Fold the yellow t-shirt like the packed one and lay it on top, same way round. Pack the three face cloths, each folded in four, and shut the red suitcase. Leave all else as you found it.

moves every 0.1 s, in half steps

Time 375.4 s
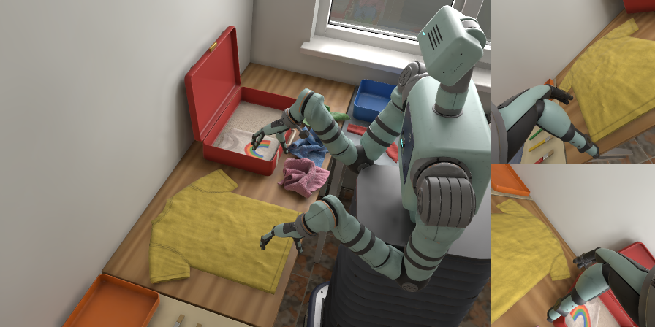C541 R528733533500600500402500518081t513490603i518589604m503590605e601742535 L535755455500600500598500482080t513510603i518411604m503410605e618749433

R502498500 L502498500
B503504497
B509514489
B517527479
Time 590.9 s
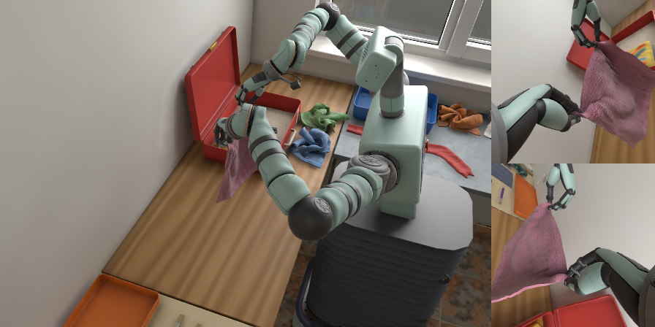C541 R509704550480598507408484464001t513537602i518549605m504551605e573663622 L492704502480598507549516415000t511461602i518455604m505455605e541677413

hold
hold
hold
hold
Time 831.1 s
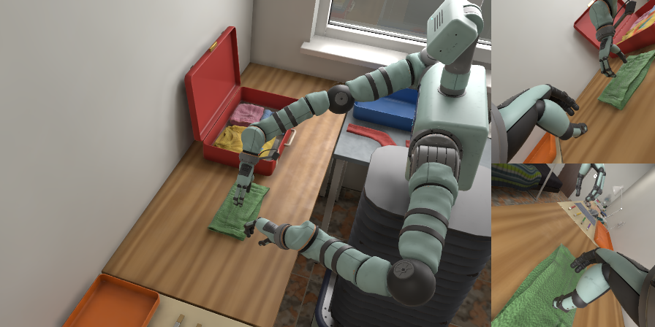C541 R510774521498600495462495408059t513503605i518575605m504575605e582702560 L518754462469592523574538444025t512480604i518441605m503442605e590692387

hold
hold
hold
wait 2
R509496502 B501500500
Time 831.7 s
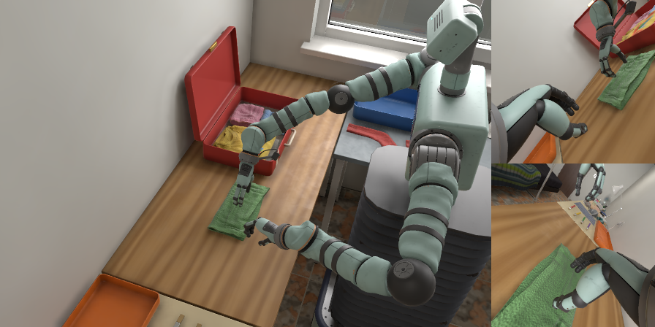C541 R509774521498600495462495408059t513503605i518575605m504575605e582702560 L517754463469592523574538444025t512480604i518441605m503442605e590692387

R513496500 B503500500
R515496500 B505500500
R518496499 B507500500
R522496496 B510501500
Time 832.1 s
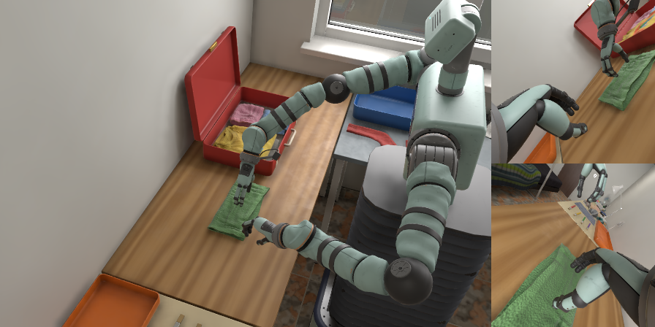C541 R510774521497600495461494408059t513503605i518575605m504575605e577695566 L516754463469592523574538444025t512480604i518441605m503442605e588692388

R524496495 B512501500
R525496494 B513500500
R530496495 B514500500
R532494497 B514501501
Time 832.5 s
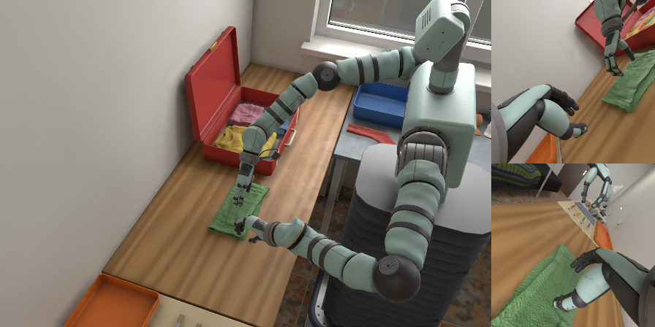C541 R510774522497600495461494408059t513503605i518575605m504575605e570688573 L510754465469592523574538444025t512480604i518441605m503442605e582692389

R534496494 B515501501
R533496490 B515501500
R527498494 B514501500
R525498494 B513500500
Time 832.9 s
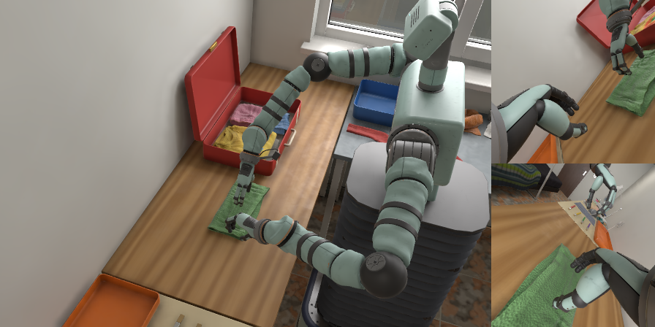C541 R510775521497600495461494408059t513503605i518575605m504575605e563684578 L504754466469592523574538444025t512480604i518441605m503442605e576692391

R525496494 B512500500
R524494497 B510501500
R520496496 B508501500
R513496496 B506500500
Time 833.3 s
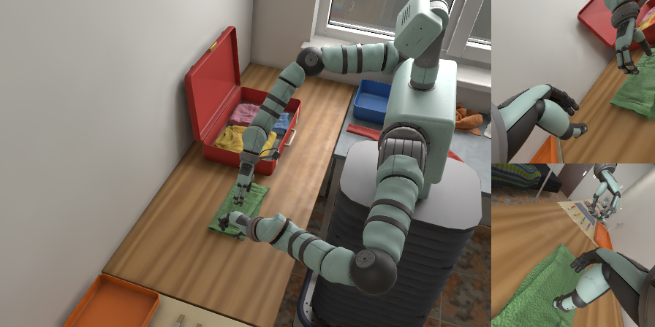C541 R510774522497600495462494408059t513503605i518575605m504575605e558682581 L499754468469592523574538444025t512480604i518441605m503442605e572692392

R508496500
hold
hold
hold
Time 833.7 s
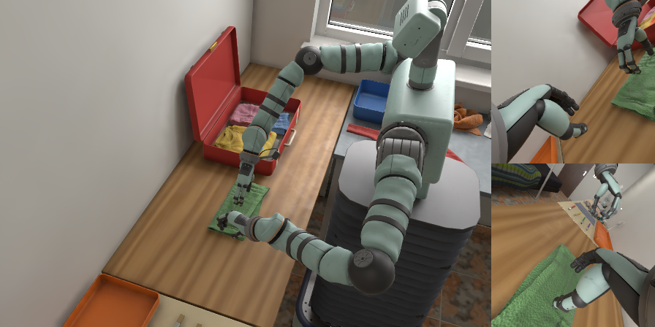C541 R510774522498600495462494408059t513503605i518575605m504575605e558682581 L499754468469592523574538444025t512480604i518441605m503442605e571692392

hold
hold
R499502498
R499508496502498499500
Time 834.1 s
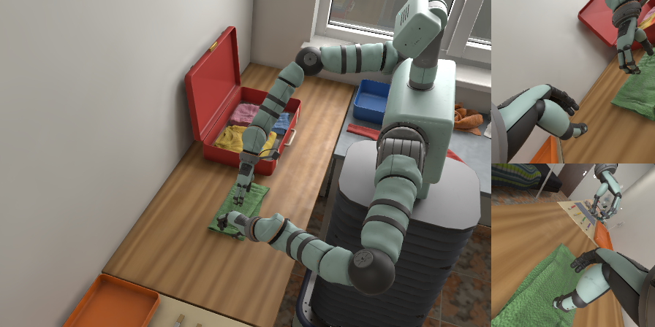C541 R509775521498600495462495408059t513503605i518575605m504575605e558682581 L499754468469592523574538444025t512480604i518441605m503442605e571692392

R498516494504496499500
R496520493504496499500
R496522495504496499500
R499522496504496499500
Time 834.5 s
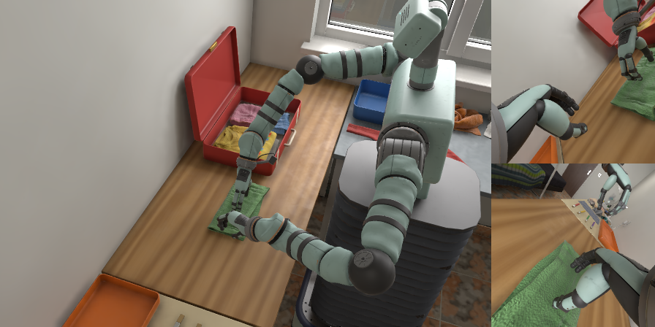C541 R508780520499600498464498407059t513503605i518575605m504575605e558687576 L499754468469592523574538444025t512480604i518441605m503442605e571692392

R501522498504498499500
R501522498
R502518499
R504512501
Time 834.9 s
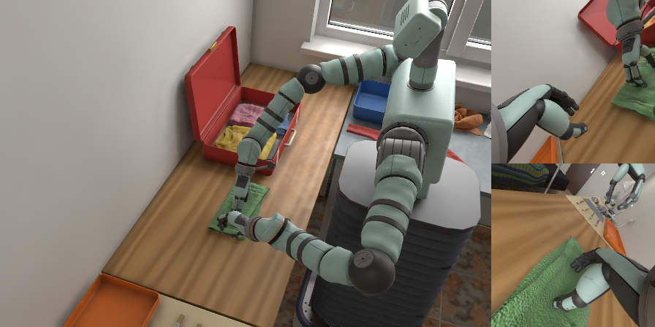C541 R508785520500600500465500406059t513503605i518575605m504575605e560693572 L499754468469592523574538444025t512480604i518441605m503442605e571692392

hold
R502500501
Rm500501501
hold
Rt500499500
R502500501
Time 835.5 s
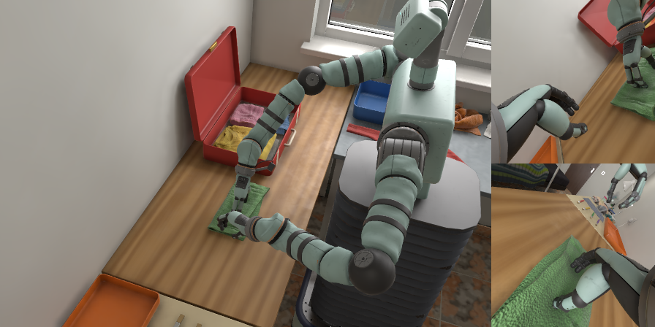C541 R508786520500600500465499406059t513503605i518575605m504575605e560694572 L499754468469592523574538444025t512480604i518441605m503442605e571692393

R502502501t500502500i500498500m500498500
Rt500507500i500495500
Rt501514500i500490501m500495500
Rt501520499i500486500m500493500
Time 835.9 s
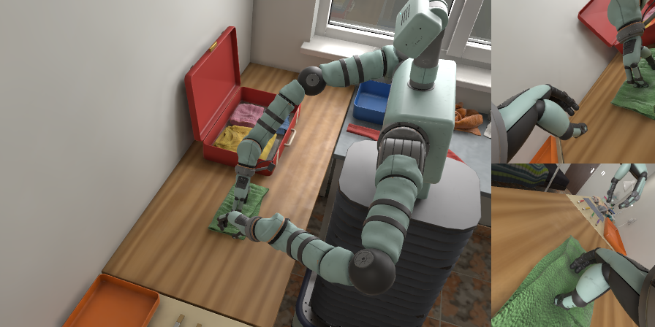C541 R508786519500600499465499406050t513510605i518570606m504573605e560694572 L499754468469592523574538444025t512480604i518441605m503442605e571692393

Rt501520498i500486499m500492499
Rt501516497i500488498m500491499
Rt500509498i500491499m500493500
Rt500501500i500497500m500497500
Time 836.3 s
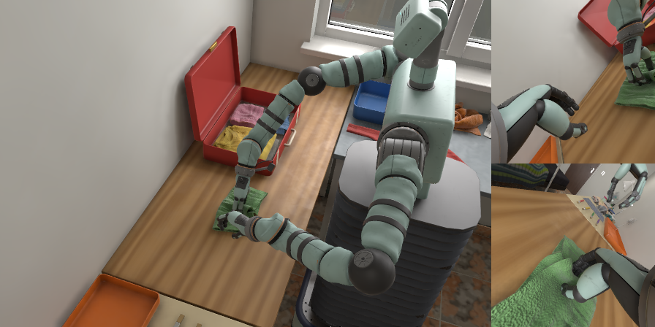C541 R508786520500600499465499406022t513526602i518558604m504563604e560694572 L499754468469592523574538444025t512480604i518441605m503442605e571692393

Rt499491502i500505501m500502501
Rt499486502i500509501m500504501
Rt499485502i500510501m500505501
Rt500487501i500509501m500505501
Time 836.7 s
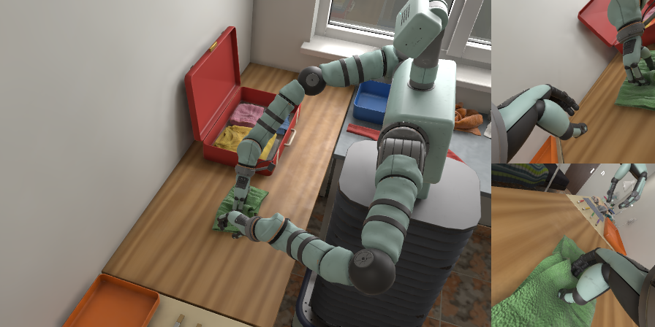C541 R508786520500600499465499406038t512515605i518565605m504566605e560694572 L499754468469592523574538444025t512480604i518441605m503442605e571692393

Rt500489500i500507500
Rm500503501
Rt500499500i500499500m500499501
Rt501508500i500496500m500499500
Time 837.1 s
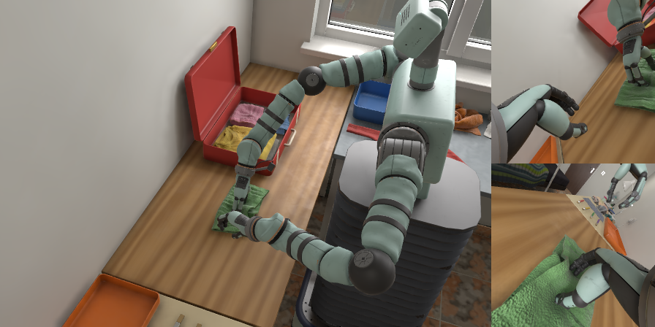C541 R508786520500600499465499406046t512509604i517568605m504567605e560694572 L499754468469592523574538444025t512480604i518441605m503442605e571692393

Rt501519498i500490499m500496499
Rt502528494i500484497m500492498
Rt503531491i500481496m500490498
Rt502521493m500491499
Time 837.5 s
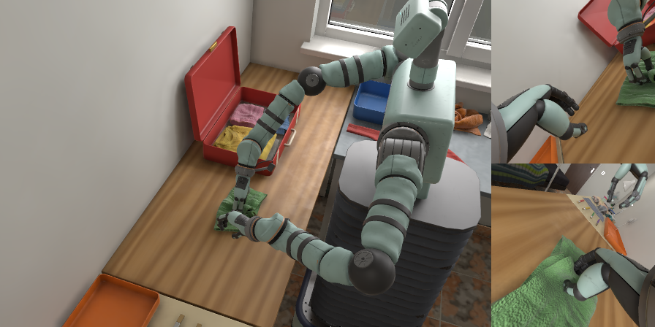C541 R508786520500600499465499406010t514534600i518555603m504559603e560694572 L499754468469592523574538444025t512480604i518441605m503442605e571692393

Rt501506499i500493499
Rt500502500i500495499
Rt500498501i500497500m500499501
Rt499490503i500505501m500500501
Rt499488503i500502501m500500501
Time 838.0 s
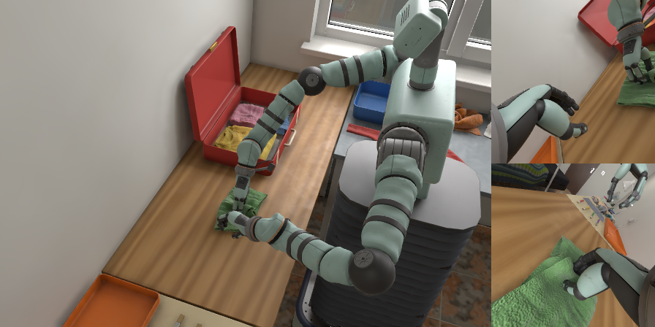C541 R508786519500600499465499406012t514531602i518555604m504557604e560694572 L499754468469592523574538444025t512480604i518441605m503442605e571692392

Rt499493502i500501501
Rt499497501i500498501m500497501
Ri500502501m500501501
Rt501509498i500496499m500498499
Rt502518494i499490497m500495498
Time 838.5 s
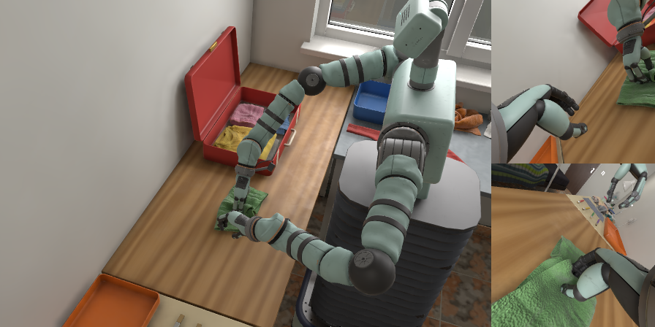C541 R508786519500600499465499406017t513526604i518555605m504556605e560694572 L499754468469592523574538444025t512480604i518441605m503442605e571692393

Rt502520493i499488496m500493498
Rt501514495m500495499
Rt502515494i500489497m500495499
Rt503521491i500486495m500493498
Rt503523489i500484494m500492497
Rt503524488i499483493m500491497
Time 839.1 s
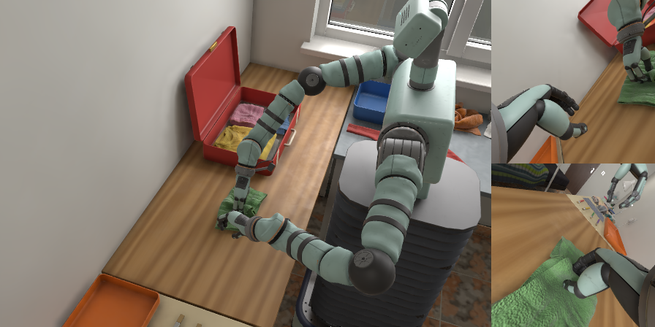C541 R508786520500600499465499406006t513533603i517552604m503552604e560694572 L499754468469592523574538444025t512480604i518441605m503442605e571692393

Rt503525487i499482493
Rm501491497
Ri500482492
Rt504526486i500481492m501490496
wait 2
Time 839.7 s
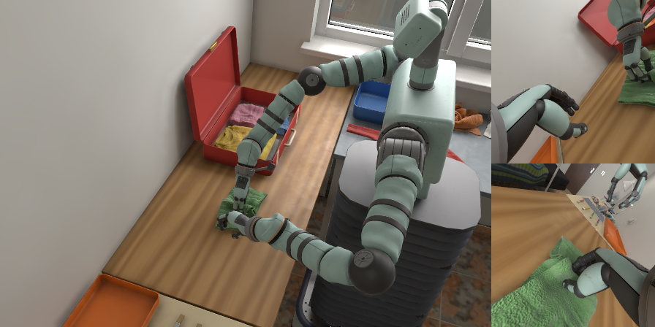C541 R508786520500600499465499406005t514533603i520551605m504552604e560694572 L499754468469592523574538444025t512480604i518441605m503442605e571692393

hold
hold
R504490501
R504476501
R504460501t502527486e491468513
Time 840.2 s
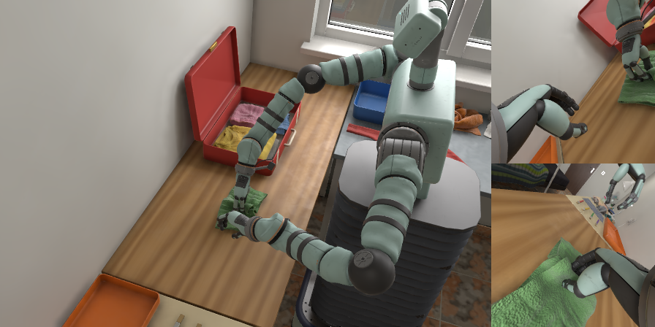C541 R508784519500600500465500406005t515533603i521550605m504551604e559692573 L499754468469592523574538444025t512480604i518441605m503442605e571692392

R502448501
R502444501
R503444503m500490496
R503444503498500501500
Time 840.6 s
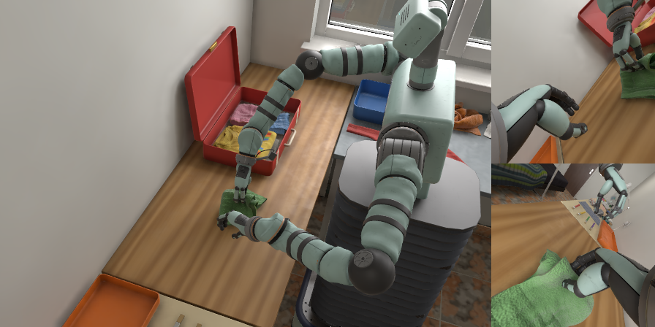C541 R508773520500600500465500406005t515533603i521550605m504551605e557681576 L499754468469592523574538444025t512480604i518441605m503442605e571692392

R503442503
R504442505498500501500
R504444505
R504446505498500501500
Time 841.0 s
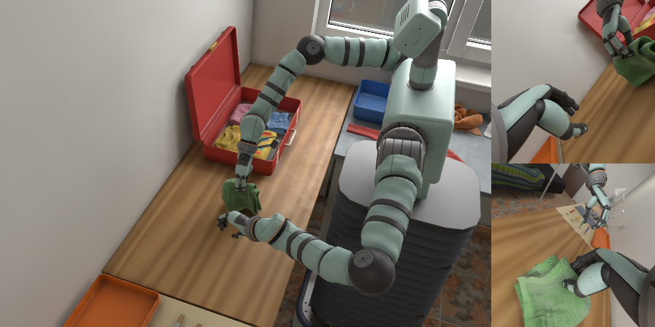C541 R508761520499600499465498406005t515533603i521550605m505551605e557669579 L499754468469592523574538444025t512480604i518441605m503442605e571692392

R504448507496500499500
R505452509496498499500
R506454513
R508454519498498501500
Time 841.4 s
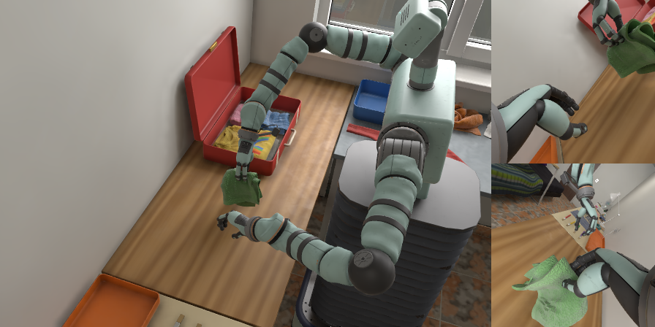C541 R509750522499600496465496406005t515533603i521550605m505551605e559661583 L499754468469592523574538444025t512480604i518441605m503442605e571692392

R509456524496500501500
R510458533496500501500
R511460538496498501500
R513460544
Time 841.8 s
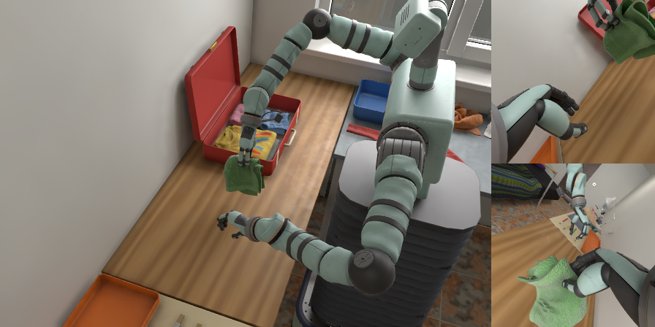C541 R510741529497600494466493406005t515533603i521550605m505551605e561654591 L499754468469592523574538444025t512480604i518441605m503442605e571692392

R513462544498498501500
R511470538498498501500
R509478529
R507488515498500501500
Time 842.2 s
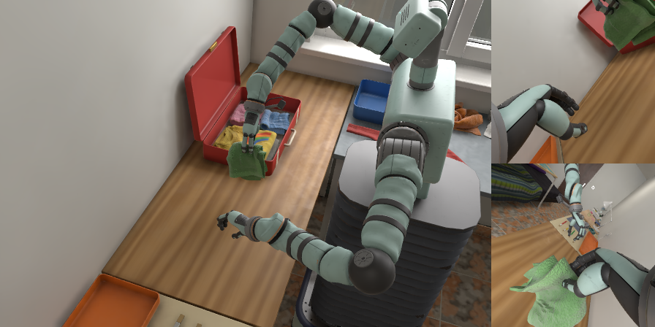C541 R512735537497600492467492406005t515533603i521550605m505551605e565649598 L499754468469592523574538444025t512480604i518441605m503442605e571692392

hold
hold
hold
hold
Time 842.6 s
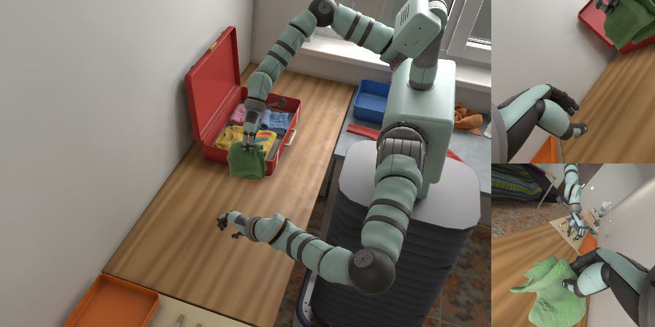C541 R512735537497600492467491406005t515533603i521550605m505551605e565649599 L499754468469592523574538444025t512480604i518441605m503442605e571692392

hold
hold
hold
hold
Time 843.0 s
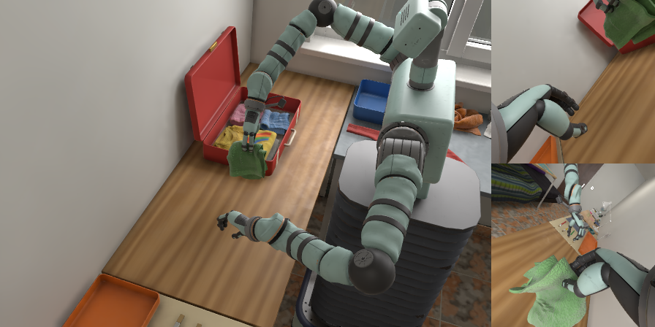C541 R512735537497600492467491406005t515533603i521550605m505551605e565649599 L499754468469592523574538444025t512480604i518441605m503442605e571692392

hold
hold
hold
hold
